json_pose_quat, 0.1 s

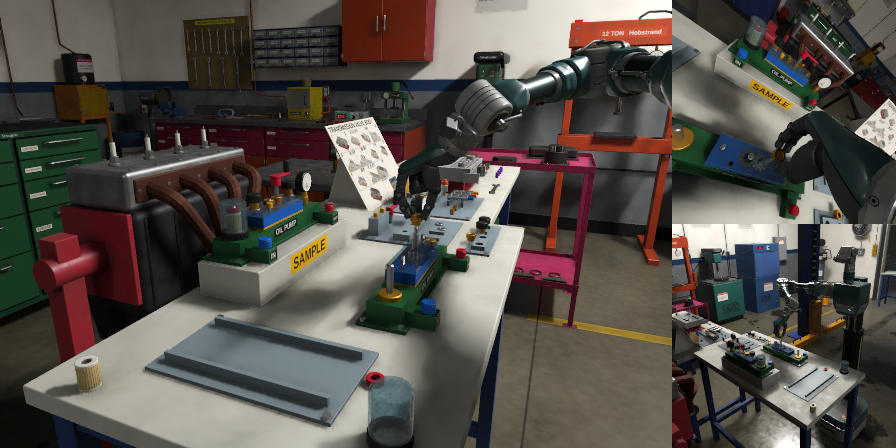R 504 -217 152, 1 -1 -100, 99 -17 1, 15, tips 15 31 125, 24 60 125, 6 62 125, -10 41 60, -21 40 55. Base. Camera 268 651 392, 41 -87 -28, -91 -42 -1
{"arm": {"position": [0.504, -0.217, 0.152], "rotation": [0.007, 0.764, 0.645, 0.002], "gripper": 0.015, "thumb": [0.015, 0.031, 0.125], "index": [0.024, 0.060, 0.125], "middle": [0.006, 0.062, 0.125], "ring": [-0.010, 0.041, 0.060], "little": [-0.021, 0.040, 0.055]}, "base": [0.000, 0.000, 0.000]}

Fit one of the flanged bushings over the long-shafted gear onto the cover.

{"arm": {"position": [0.504, -0.218, 0.149], "gripper": 0.001, "thumb": [0.015, 0.036, 0.123], "index": [0.023, 0.058, 0.124], "middle": [0.006, 0.059, 0.124]}}
